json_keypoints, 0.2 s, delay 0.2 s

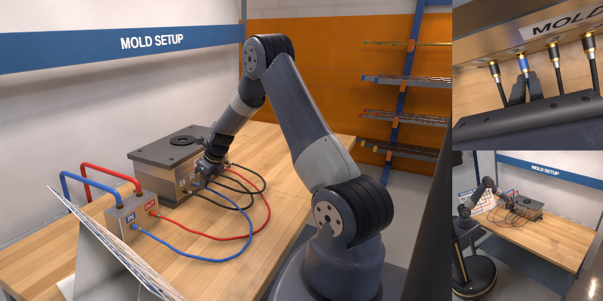R 573 -239 58, 38 1 -93, 0 -100 -1, 10. Base. Camera 7 525 588, 48 -79 -39, -86 -51 -3
{"arm": {"points": [527.4, -239.3, 169.1, 572.6, -223.9, 58.0, 572.5, -253.5, 57.8]}, "base": [0.0, 0.0, 0.000]}

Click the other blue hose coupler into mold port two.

{"arm": {"points": [537.9, -239.5, 170.7, 586.6, -229.1, 61.1, 586.6, -249.1, 61.0]}}
